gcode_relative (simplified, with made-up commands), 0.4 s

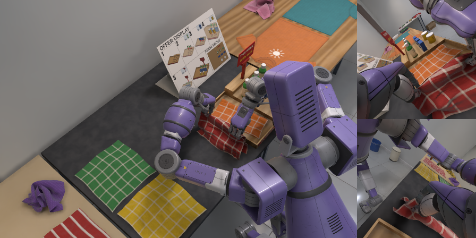R 377 31 93, 0 0 -100, -34 94 0, 0, tips 17 49 123, 21 65 124, 4 55 126, -13 56 122. L 545 92 92, 0 0 -100, -34 94 0, 0, tips 16 -43 122, 20 -57 125, 4 -55 124, -12 -52 122. Base. Camera -282 653 1256, 57 -29 -77, -48 -88 -3

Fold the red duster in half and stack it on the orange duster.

T1 G91 G1 X11.5 Y-31.1 Z-5.3
T2 G91 G1 X11.6 Y-31.4 Z-5.6
